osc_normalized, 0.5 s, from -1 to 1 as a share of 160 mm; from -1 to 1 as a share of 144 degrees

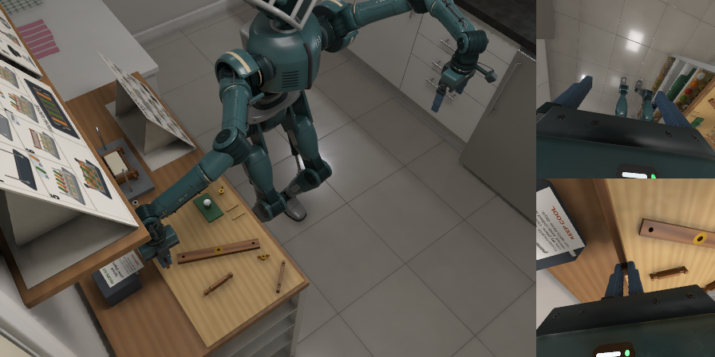R 293 -705 108, 17 -2 -99, 9 100 -1, 9. L 540 209 391, 0 0 -100, 0 -100 0, 110. Base. Camera 962 -888 1403, -44 39 -81, 65 76 1

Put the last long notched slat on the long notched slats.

[-0.455, 0.316, 0.285, 0.000, 0.000, 0.000, 0.99, 0.000, 0.000, 0.000, 0.000, 0.000, 0.000, -1.00, 0.000, 0.000, 0.000]
